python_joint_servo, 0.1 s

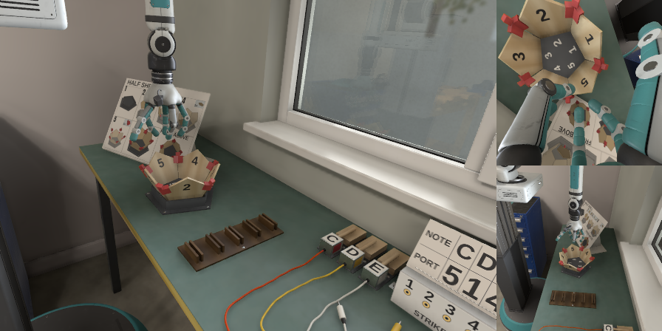R joints -1 50 129 18 1 -113, 397 10 194, -1 1 -100, -11 99 1, 33, tips 0 -24 146, 110 -36 130, 14 20 147, -14 20 147, -47 -15 147. Torso joints 986. Base. Camera 50 -834 486, 58 71 -40, 79 -60 7
arm.servo_j([-0.022, 0.873, 2.257, 0.315, 0.023, -1.970])
arm.gripper.move(0.033)
arm.move_thumb(0.000, -0.024, 0.146)
arm.move_index(0.110, -0.036, 0.130)
arm.move_middle(0.014, 0.020, 0.147)
arm.move_ring(-0.014, 0.020, 0.147)
arm.move_little(-0.047, -0.015, 0.147)
torso.move(0.986)
base.move(0.000, 0.000, 0.000)

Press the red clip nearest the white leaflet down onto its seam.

arm.servo_j([-0.048, 0.908, 2.167, 0.121, 0.141, -1.585])
arm.move_thumb(0.000, -0.025, 0.146)
arm.move_index(0.111, -0.036, 0.129)
arm.move_ring(-0.014, 0.019, 0.147)
